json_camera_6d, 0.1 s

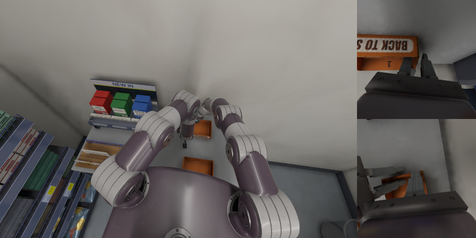R 63 7 1031, -47 37 80, 18 -85 50, 0. L 41 58 1024, 0 -9 100, -97 -24 -2, 26. Base. Camera 930, 0 -53 -85
{"right": {"position": [0.063, 0.007, 1.031], "rotation": [-0.865, -0.376, -0.332, 0.176, -0.848, 0.500], "gripper": 0.000}, "left": {"position": [0.041, 0.058, 1.024], "rotation": [-0.239, 0.967, 0.085, -0.971, -0.238, -0.023], "gripper": 0.026}, "base": [0.000, 0.000, 0.000]}

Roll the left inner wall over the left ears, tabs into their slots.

{"right": {"position": [0.081, 0.000, 1.010], "rotation": [-0.870, -0.376, -0.318, 0.184, -0.847, 0.499], "gripper": 0.000}, "left": {"position": [0.039, 0.051, 1.004], "rotation": [-0.239, 0.968, 0.082, -0.971, -0.238, -0.022], "gripper": 0.026}, "base": [0.000, 0.000, 0.000]}
